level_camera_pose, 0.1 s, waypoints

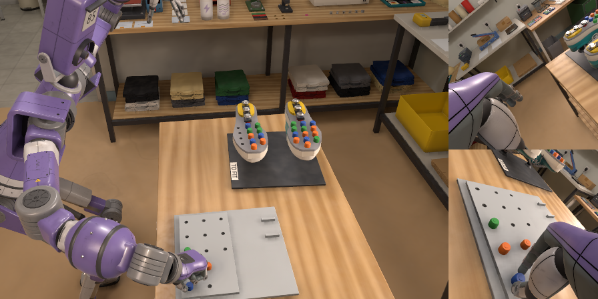R -96 877 622, 2 100 2, 68 -3 73, 4, tips 15 32 124, 16 60 126, 7 44 71, -10 40 63. L -223 553 1521, 0 100 0, -100 0 -10, 96, tips 15 12 123, 21 -106 124, 4 -106 125, -13 -107 122. Base. Camera 911, -1 60 80, 100 1 0
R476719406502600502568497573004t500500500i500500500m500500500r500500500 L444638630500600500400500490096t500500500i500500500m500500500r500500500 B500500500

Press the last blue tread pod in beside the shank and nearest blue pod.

R476718406502600503568496574000t501513496i502487496m500500498r500500498
